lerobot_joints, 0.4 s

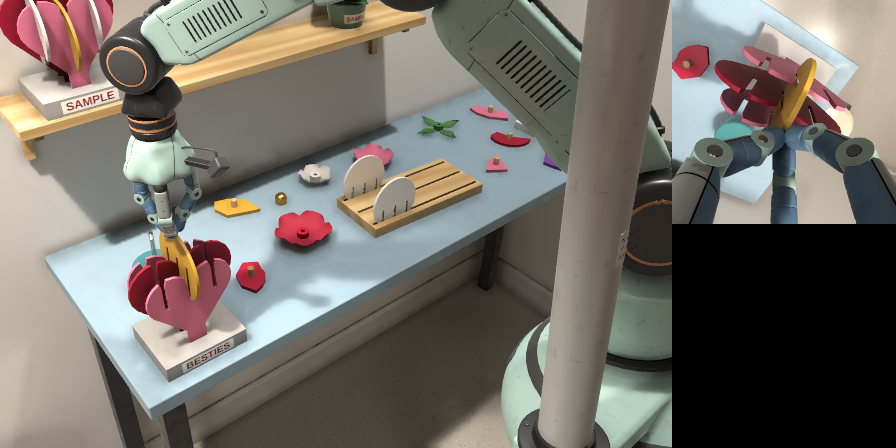R joints -37 37 77 -5 61 -50, 466 351 990, 0 -1 -100, 1 100 -1, 1, tips 0 -8 147, 8 5 147, -7 4 147. Torso joints 286. Base. Camera -262 655 1545, 62 -52 -59, -64 -77 1
{"j1.pos": -36.8, "j2.pos": 37.3, "j3.pos": 76.5, "j4.pos": -5.2, "j5.pos": 60.8, "j6.pos": -50.3, "grip.pos": 1, "thumb_x.pos": 0.0, "thumb_y.pos": -7.8, "thumb_z.pos": 146.9, "index_x.pos": 8.0, "index_y.pos": 4.9, "index_z.pos": 146.7, "middle_x.pos": -7.5, "middle_y.pos": 4.4, "middle_z.pos": 147.3, "t1.pos": 285.8, "forward.pos": 0.0, "left.pos": 0.0, "turn_left.pos": 0.0}

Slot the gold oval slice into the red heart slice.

{"j1.pos": -36.8, "j2.pos": 38.5, "j3.pos": 76.9, "j4.pos": -5.3, "j5.pos": 59.3, "j6.pos": -50.2, "grip.pos": 0, "thumb_x.pos": 0.0, "thumb_y.pos": -1.3, "thumb_z.pos": 144.6, "index_x.pos": 1.4, "index_y.pos": 1.0, "index_z.pos": 144.0, "middle_x.pos": 0.0, "middle_y.pos": -0.2, "middle_z.pos": 144.1, "t1.pos": 285.8, "forward.pos": 0.3, "left.pos": 0.1, "turn_left.pos": 0.0}
